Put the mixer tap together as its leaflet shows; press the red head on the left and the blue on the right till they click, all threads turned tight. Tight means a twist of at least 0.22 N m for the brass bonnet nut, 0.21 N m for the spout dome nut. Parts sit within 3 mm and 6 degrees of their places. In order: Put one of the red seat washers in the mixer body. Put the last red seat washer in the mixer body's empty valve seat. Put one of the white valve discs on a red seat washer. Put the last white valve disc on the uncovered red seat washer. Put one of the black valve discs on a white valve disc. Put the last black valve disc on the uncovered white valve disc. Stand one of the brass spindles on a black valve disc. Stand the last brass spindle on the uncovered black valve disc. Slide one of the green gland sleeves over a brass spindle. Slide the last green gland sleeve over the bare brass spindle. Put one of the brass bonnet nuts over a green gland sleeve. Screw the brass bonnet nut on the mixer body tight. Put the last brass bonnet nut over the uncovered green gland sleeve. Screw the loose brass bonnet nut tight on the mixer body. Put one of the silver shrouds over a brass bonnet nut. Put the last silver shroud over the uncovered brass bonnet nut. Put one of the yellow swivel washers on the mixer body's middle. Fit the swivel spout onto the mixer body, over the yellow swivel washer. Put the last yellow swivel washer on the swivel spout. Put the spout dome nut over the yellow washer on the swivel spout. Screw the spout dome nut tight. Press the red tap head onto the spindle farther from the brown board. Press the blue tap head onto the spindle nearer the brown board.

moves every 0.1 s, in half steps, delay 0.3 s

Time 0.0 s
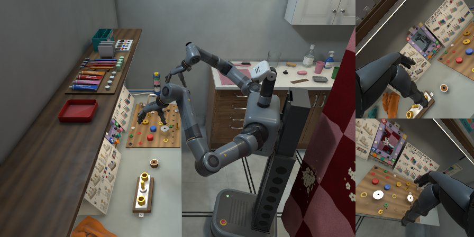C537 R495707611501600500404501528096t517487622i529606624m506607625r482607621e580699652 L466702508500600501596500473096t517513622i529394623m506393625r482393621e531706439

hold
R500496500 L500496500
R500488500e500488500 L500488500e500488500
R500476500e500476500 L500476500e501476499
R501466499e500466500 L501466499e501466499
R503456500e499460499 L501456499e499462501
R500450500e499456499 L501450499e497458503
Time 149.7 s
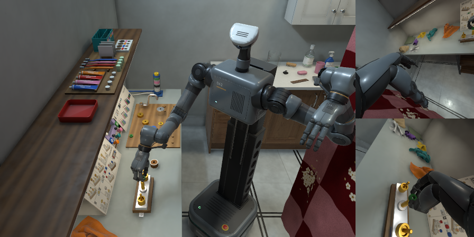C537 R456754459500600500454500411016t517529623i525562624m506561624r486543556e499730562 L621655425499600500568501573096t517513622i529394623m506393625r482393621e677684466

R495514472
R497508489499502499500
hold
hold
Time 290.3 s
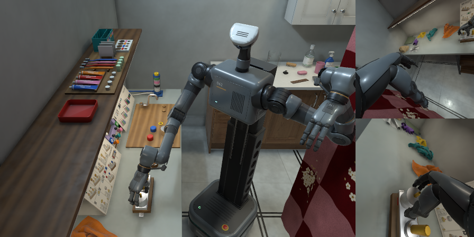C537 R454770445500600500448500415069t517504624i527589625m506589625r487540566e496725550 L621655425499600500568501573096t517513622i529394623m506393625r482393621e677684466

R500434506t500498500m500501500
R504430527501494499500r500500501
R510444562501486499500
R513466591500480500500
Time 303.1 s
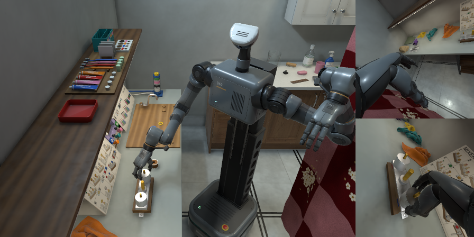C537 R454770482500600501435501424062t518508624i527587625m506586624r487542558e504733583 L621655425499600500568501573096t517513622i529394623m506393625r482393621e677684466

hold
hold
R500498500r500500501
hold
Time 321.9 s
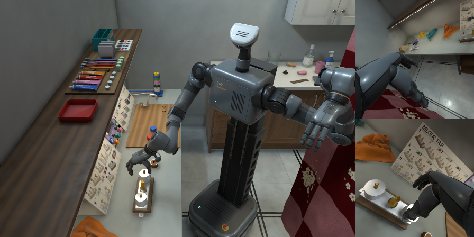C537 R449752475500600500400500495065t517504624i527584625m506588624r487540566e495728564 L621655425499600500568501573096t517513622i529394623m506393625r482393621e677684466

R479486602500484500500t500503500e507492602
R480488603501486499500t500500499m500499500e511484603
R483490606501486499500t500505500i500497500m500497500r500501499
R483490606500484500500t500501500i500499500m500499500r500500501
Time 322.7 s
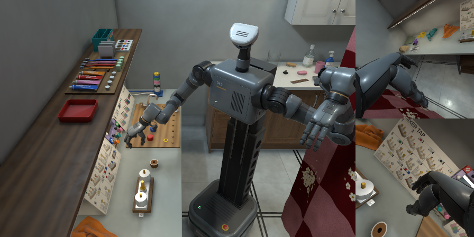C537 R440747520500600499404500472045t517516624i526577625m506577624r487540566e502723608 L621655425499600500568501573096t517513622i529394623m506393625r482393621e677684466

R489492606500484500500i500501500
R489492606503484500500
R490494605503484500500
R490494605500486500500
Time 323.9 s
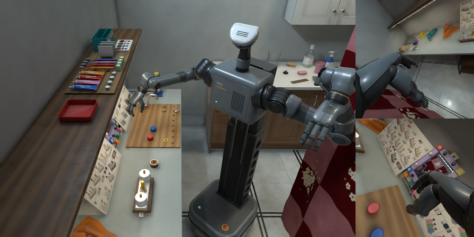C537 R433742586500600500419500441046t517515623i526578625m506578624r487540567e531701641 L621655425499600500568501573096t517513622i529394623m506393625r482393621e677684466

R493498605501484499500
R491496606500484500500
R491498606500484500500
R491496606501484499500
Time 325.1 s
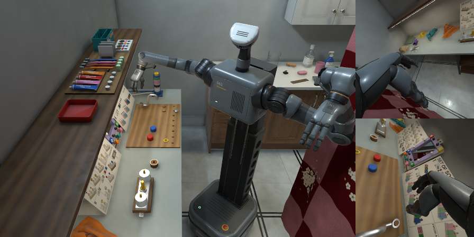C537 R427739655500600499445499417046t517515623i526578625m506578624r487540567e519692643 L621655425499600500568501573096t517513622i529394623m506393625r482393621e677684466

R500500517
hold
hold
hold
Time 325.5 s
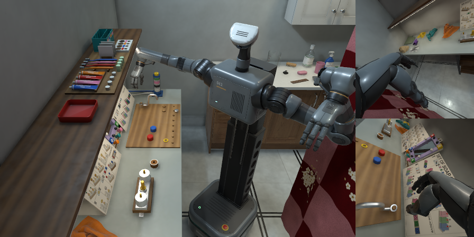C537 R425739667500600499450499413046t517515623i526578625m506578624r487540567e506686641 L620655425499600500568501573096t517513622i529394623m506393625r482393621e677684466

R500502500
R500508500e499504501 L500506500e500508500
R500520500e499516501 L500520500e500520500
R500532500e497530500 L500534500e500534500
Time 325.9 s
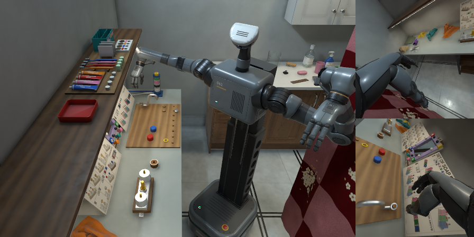C537 R425739668500600500450500413046t517515623i526578625m506578624r487540567e506686641 L621655425499600500568501573096t517513622i529394623m506393625r482393621e677684466

R500544500e496538499 L500544500e501542504
R500542500e496538499 L500542500e500540503
R500538500e497536500 L500538500e501538501
R500534500e499534501 L500534500e501534499
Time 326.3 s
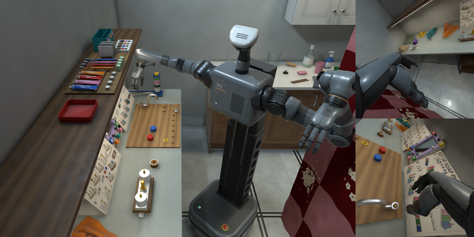C537 R425745668500600500450500413046t517515623i526578625m506578624r487540567e506692641 L621660426499600500568501573096t517513622i529394623m506393625r482393621e677690466

R500536500e499536501 L500536500e501536499
R500538500e500538500 L500538500e500538500
R500536500e500538500 L500536500e500536500
R500532500e500536500 L500534500e500534497
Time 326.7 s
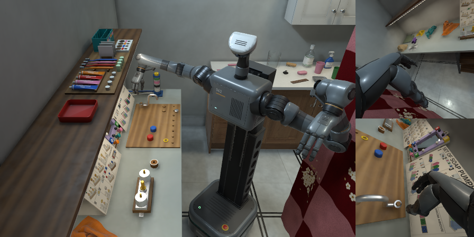C537 R425753668500600500450500413046t517515623i526578625m506578624r487540567e506698641 L621668426499600500568501573096t517513622i529394623m506393625r482393621e677697467

R500534500e499536501 L500534500e500536497
R500538500e499538501 L501538499e500538500
R500540500e500538500 L501540499e500538500
R500536500e500538500 L500536500e500536500
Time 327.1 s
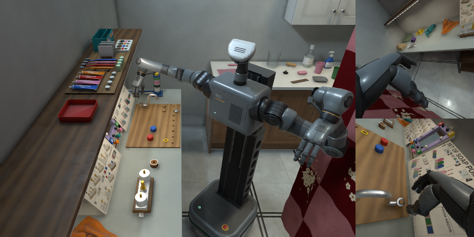C537 R425761668500600500450500413046t517515623i526578625m506578624r487540567e506708641 L621677426499600500568501573096t517513622i529394623m506393625r482393621e677707466

R500534500e500536500 L500534500e501534499
R500530500e501534501 L500530500e500532497
R500520500e503528503 L500520500e500522494
L500508500
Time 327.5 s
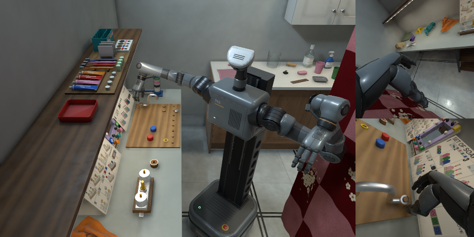C537 R425770668500600500450500413046t517515623i526578625m506578624r487540567e506716641 L621685425499600500568501573096t517513622i529394623m506393625r482393621e677715467

hold
hold
hold
hold
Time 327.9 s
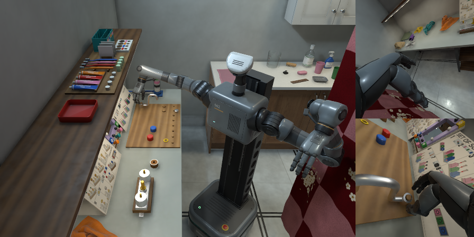C537 R425773668500600500450500413046t517515623i526578625m506578624r487540567e506720641 L621688425499600500568501573096t517513622i529394623m506393625r482393621e677717466

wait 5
R503506497
R507512496
R509520497
R509526497t500503500i500497500m500497500
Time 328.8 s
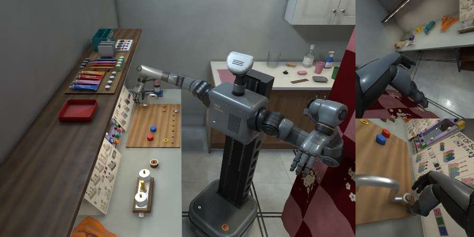C537 R425773668500600500450500413046t517515623i526578625m506578624r487540567e507720641 L621688425499600500568501573096t517513622i529394623m506393625r482393621e677717466

R506526497t500505500i500495500m500495500
R501522499t500505500m500495500
R500516500t500504500i500495500m500495500
R500510500t500504500i500495500m500495500
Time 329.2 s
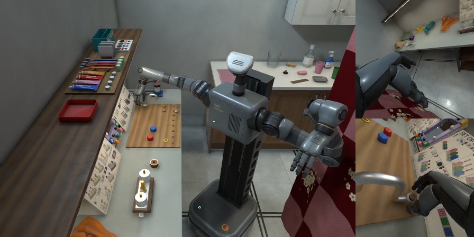C537 R427778667500600500450500413043t517517624i526577625m506577624r487540567e508723641 L621688426499600500568501573096t517513622i529394623m506393625r482393621e677717466

R500506500t500504500
Rt500501500i500499500m500500501
Rt500510498i500495499m500495499r500500499
Rt502521494i499489497m500490496r500500497
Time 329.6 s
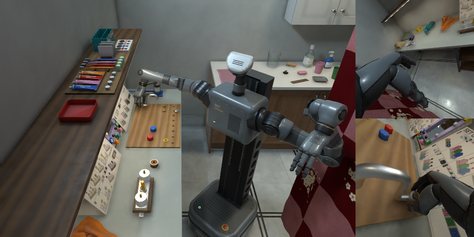C537 R427781667500600500450500413031t517522624i526570625m506570624r487540567e508723640 L621688425499600500568501573096t517513622i529394623m506393625r482393621e677717466

Rt503532488i499482495m500483493
Rt505539482i498478492m500480491r500500497
Rm500481492r500500497
Rt506539482i498477492m500480492r500500497
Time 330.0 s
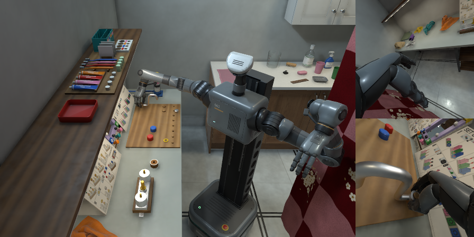C537 R427781667500600500450500413024t517527623i525568624m506567624r487540565e508723640 L621688426499600500568501573096t517513622i529394623m506393625r482393621e677717466

Rm500480491r500500497
Rr500500497
R500498500
R500492500r500501497 L500494500
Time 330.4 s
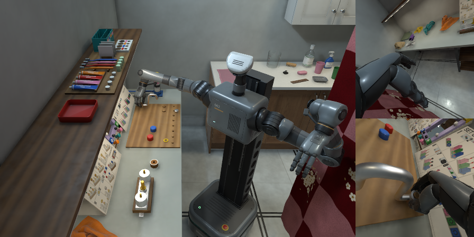C537 R427781667500600500450500413022t516528623i525568624m506566624r487540562e508723640 L621688426499600500568501573096t517513622i529394623m506393625r482393621e677717466

R500480500e497478500 L500480500e500480500
R500464500e497462500 L500466500e500466500
R500452500r500501499e497452500 L501456499e500456500
R500446500e500452503 L501448499e500450497
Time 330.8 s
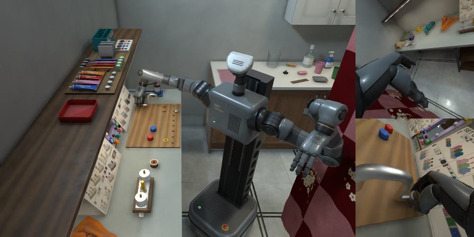C537 R427780667500600500450500413022t516528623i525567624m506566624r487541558e508722640 L621687426499600500568501573096t517513622i529394623m506393625r482393621e677716465

R500444500e500450503 L500446500e500446494
R500448500t506535485i498479493m500483493r500501499e500452503 L500450500e500450497
R500454500t507538483i498478492m500482492e499456501 L500456500e500456500
R500458500t507539481i498477491m500481491e497458500 L501460499e500460500
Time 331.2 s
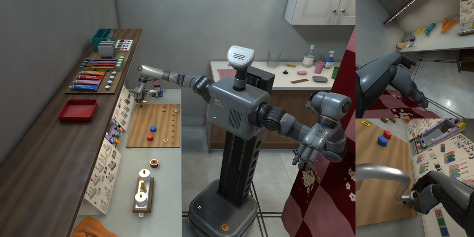C537 R427771667500600500450500413022t516528623i525567624m506566624r487542557e508714641 L621678425499600500568501573096t517513622i529394623m506393625r482393621e677708465

R501458499e497458500 L501460499e500458500
R501456499e499456499 L501458499e500458500
R500456500e497454500 L500456500e501456501
R500458500e497456500 L500458500e501458501
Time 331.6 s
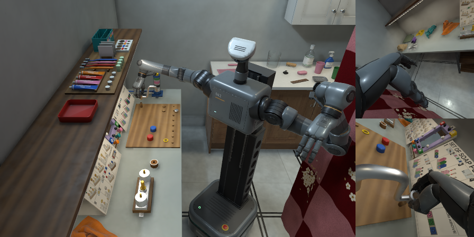C537 R427760667500600500450500413022t516528623i525567625m506566624r486543556e508702641 L621667425499600500568501573096t517513622i529394623m506393625r482393621e677695465

R500460500e497458500 L500462500e501460501
R501468499e496462499 L500470500e500470506
R501482499e496474499 L501484499e501482504
Re497492500
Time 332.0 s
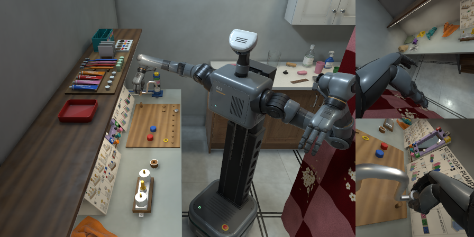C537 R427752667500600500450500413022t516528623i525567625m506566624r486543556e508695641 L621659425499600500568501573096t517513622i529394623m506393625r482393621e677688465

L500500500
R500496500
hold
hold
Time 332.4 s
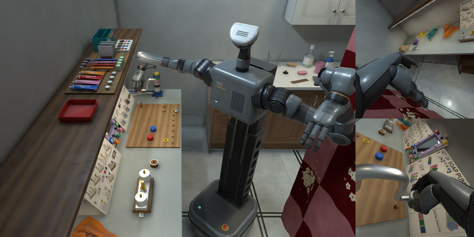C537 R427748667500600500450500413022t516528623i525567625m506566624r486543556e508690640 L621655425499600500568501573096t517513622i529394623m506393625r482393621e677684466

R502494490
R503490480499498499500
R506488463
R508488445501498499500
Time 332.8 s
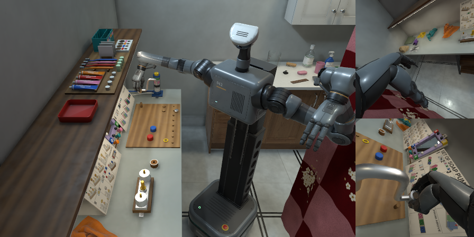C537 R427747667500600500450500413022t516528623i525567625m506566624r486543556e508690640 L621655426499600500568501573096t517513622i529394623m506393625r482393621e677684466

R511490425501498499500t508539481r500500501
R511492408499498499500
R513494398499498499500
R513494393499496499500e538512502
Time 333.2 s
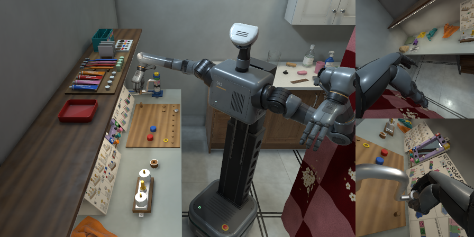C537 R429745655501600501452501413022t516528623i525567625m506566624r486543556e517693643 L620655426499600500568501573096t517513622i529394623m506393625r482393621e677684466

R513494393497496497500e530508502
R513496393499496496500e523506500
R513498393
R513498393499496499500
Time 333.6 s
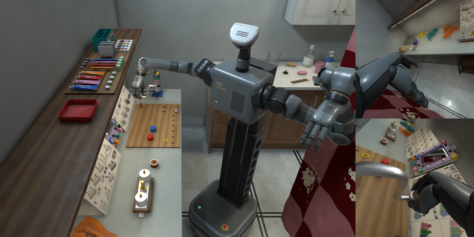C537 R432744633502600500453501412022t518528623i525567625m506566624r486543557e526696643 L621655425499600500568501573096t517513622i529394623m506393625r482393621e677684466

R513498393499496499500
R511498391499496499500
R513498393
R511498394499498499500
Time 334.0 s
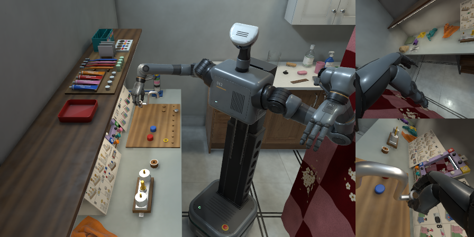C537 R435744609503600500456502410022t518528623i525567625m506566624r486543557e529698642 L621655425499600500568501573096t517513622i529394623m506393625r482393621e677684466

R511498394499496499500
R513500393500496497500
R513500393500496497500
R513500393
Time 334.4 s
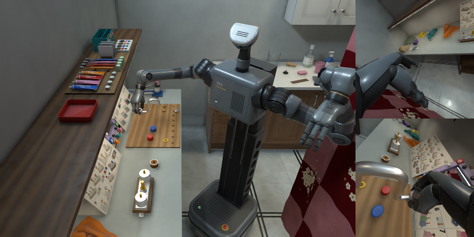C537 R437744586504600500458502409022t518528623i525567625m506566624r486543557e526700641 L621655425499600500568501573096t517513622i529394623m506393625r482393621e677684466

R513500393497498497500
R513500393497496497500t505539482i498476491m500481492
R513502393
R513502393499496499500
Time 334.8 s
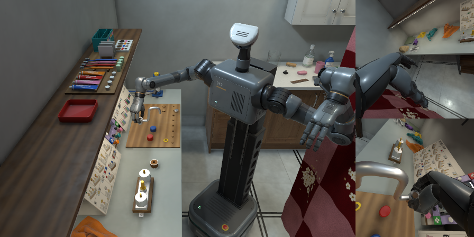C537 R440745566506600501460503409022t518528623i525567625m506566624r486543557e519702639 L621655425499600500568501573096t517513622i529394623m506393625r482393621e677684466

R513502393
R513502393499498499500
R513502393499496499500
R513502396499496499500
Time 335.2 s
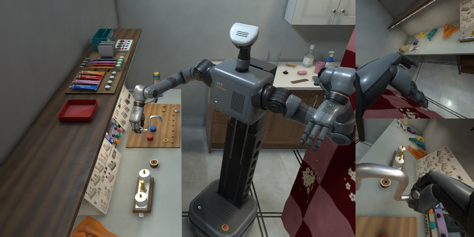C537 R443746539507600500462503407022t517528623i525567625m506566624r486543557e504705630 L621655425499600500568501573096t517513622i529394623m506393625r482393621e677684466

R514504394499498499500
R513504393499498499500
R513504393499496499500
R513506393499496499500
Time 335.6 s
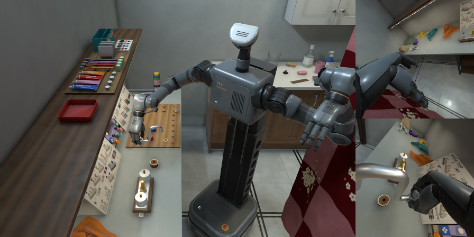C537 R446747516508600501464503407022t517528623i525567625m506566624r486543557e492709617 L621655425499600500568501573096t517513622i529394623m506393625r482393621e677684466

R513506393497496497500
R513506393
R514508394500498497500
R514510397500496497500
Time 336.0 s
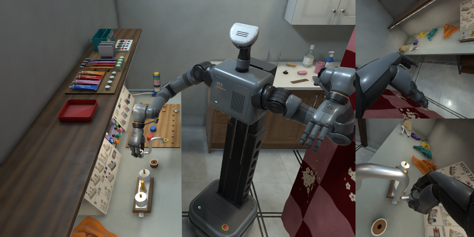C537 R449748493510600500467504406022t517528623i525567625m506566624r486543557e483714599 L621655425499600500568501573096t517513622i529394623m506393625r482393621e677684466

R511512408
R511514425
R508514451
R503514472499498499500
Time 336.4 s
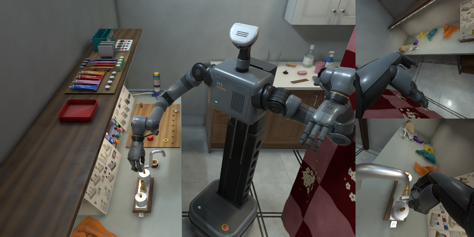C537 R452750471511599501469504405022t517528623i525567625m506566624r486543557e479716578 L621655425499600500568501573096t517513622i529394623m506393625r482393621e677684466

R502508487
hold
hold
hold
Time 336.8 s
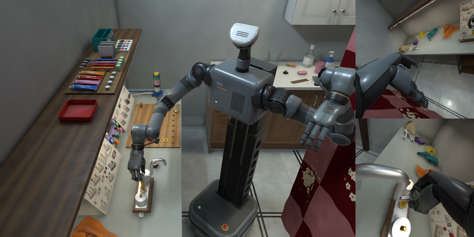C537 R453753463511599501470504405022t517528623i525567625m506566624r486543557e479717571 L621655425499600500568501573096t517513622i529394623m506393625r482393621e677684466

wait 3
R501502501497504503500
R503504503493508504500
R506506503493506504500
R503508503
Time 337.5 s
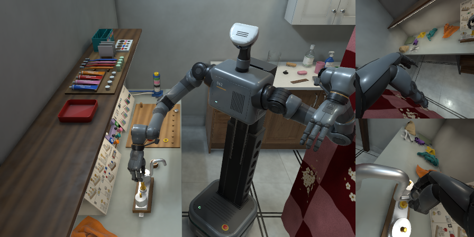C537 R453753463511599500470504405022t517528623i525567625m506566624r486543557e480717572 L621655425499600500568501573096t517513622i529394623m506393625r482393621e677684466

R500512500499502501500
R497516497
R499522499
R500526500
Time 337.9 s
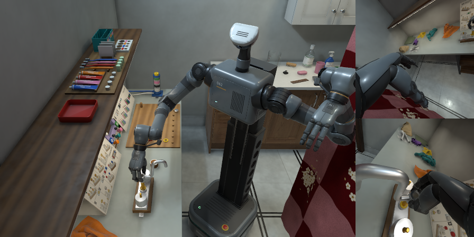C537 R454755464508600496466499406022t517528623i525567625m506566624r486543557e482719574 L621655425499600500568501573096t517513622i529394623m506393625r482393621e677684466

R501530501
R500534503
R500532500
R500526500
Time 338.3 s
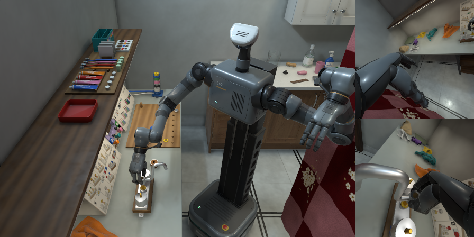C537 R454760463508600496466499406022t517528623i525567625m506566624r486543557e483720574 L621655425499600500568501573096t517513622i529394623m506393625r482393621e677684466

R500518500
R500512500
hold
hold
